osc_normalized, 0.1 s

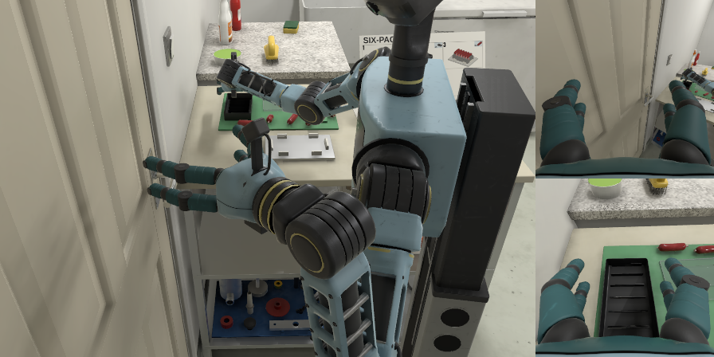R 530 -711 90, 12 -81 -57, -99 -15 0, 105, tips 19 -61 131, 19 61 131, -19 61 131, -19 -61 131. L 327 338 473, 78 -62 -7, -63 -78 -5, 112, tips 19 66 131, 19 -66 131, -19 -66 131, -19 66 131. Base. Camera 150 856 817, 14 -81 -57, -99 -17 -1

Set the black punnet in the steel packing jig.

[-0.016, 0.017, -0.057, 0.000, 0.000, 0.000, -0.88, 0.000, 0.000, 0.000, 0.000, 0.000, 0.000, 0.000, 0.000, 0.000, 0.000, 0.000, 0.000, 0.000, 0.000, 0.000, 0.000, 0.000, 0.000, -1.00, 0.000, 0.000, 0.000, 0.000, 0.000, 0.000, 0.000, 0.000, 0.000, 0.000, 0.000, 0.000, 0.000, 0.000, 0.000]
